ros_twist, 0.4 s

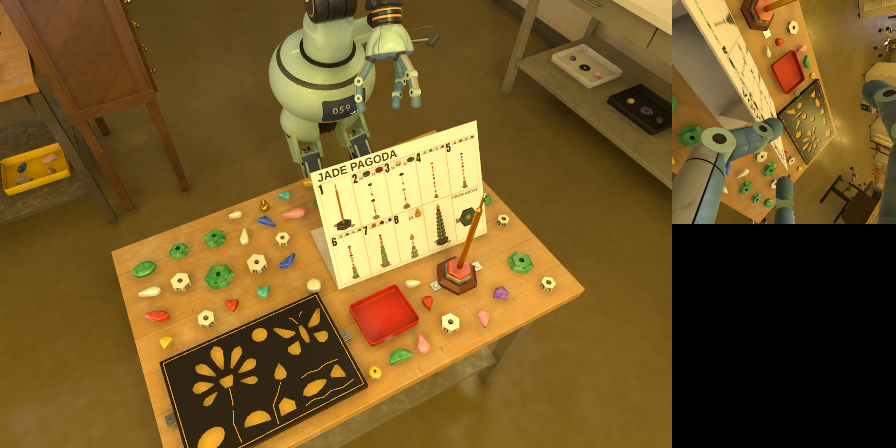R 430 -82 380, 58 -19 -79, 40 -79 48, 85, tips 0 -10 147, 66 39 147, -56 33 147. Base. Camera 1106 -547 1029, -55 26 -79, 45 89 -2

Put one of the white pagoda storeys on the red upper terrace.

twist: {linear: {x: 0.000, y: 0.000, z: 0.000}, angular: {x: 0.00, y: 0.00, z: 0.00}}
gripper: {position: 0.085}
thumb: {thumb_x: 0.000, thumb_y: 0.000, thumb_z: 0.000}
index: {index_x: 0.000, index_y: 0.000, index_z: 0.000}
middle: {middle_x: 0.000, middle_y: 0.000, middle_z: 0.000}
cmd_vel: {linear: {x: 0.048, y: -0.035}, angular: {z: 0.000}}
